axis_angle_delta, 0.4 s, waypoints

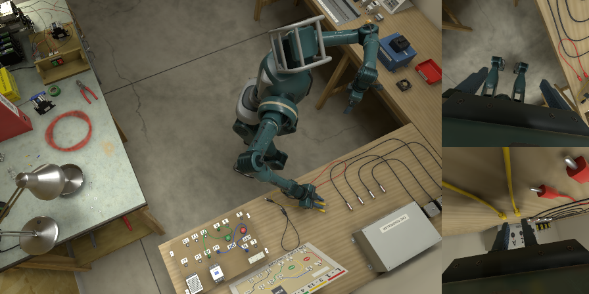R 383 -472 39, 82 7 -57, -9 100 1, 26. L 352 -14 249, 0 0 -100, 0 -100 0, 110. Base. Camera 37 -969 1532, -13 37 -92, 94 34 1

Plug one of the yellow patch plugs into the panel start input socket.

right position: 1.2 0.9 -2.8; rotation: -0.01 -0.03 1.00 2.2
left position: 0.0 0.0 0.0
